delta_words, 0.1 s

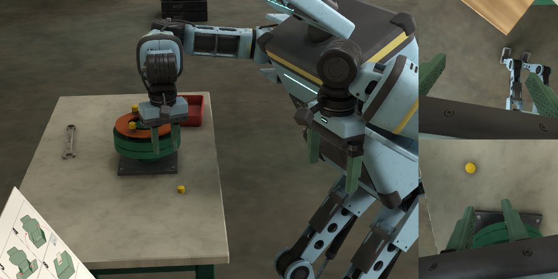R -122 706 1403, -1 100 1, -94 0 -34, 36. L 216 567 1021, 0 100 0, -43 0 90, 110. Base. Camera 817, -1 44 90, 100 2 0

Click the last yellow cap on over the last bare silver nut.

R right 22 down 25 near 20 cw 3 L right 0 B500500500
